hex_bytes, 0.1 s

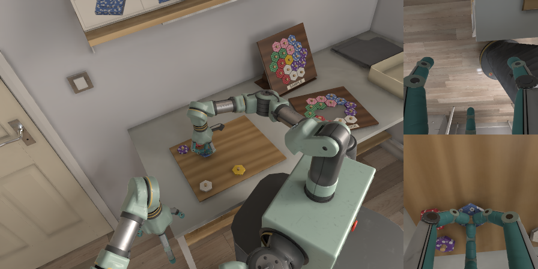R -114 955 862, 0 100 0, -22 0 -98, 8, tips 0 -12 132, 10 6 132, -10 6 133. L -229 823 409, 0 100 0, 62 0 79, 142, tips 0 82 147, 71 -41 147, -71 -41 147. Base. Camera 1781, -10 70 71, 99 14 0

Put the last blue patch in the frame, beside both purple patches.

8967AB7918008037E4FFF800800800800800800800800800800800800800800800000800800800800800800800800800800800800
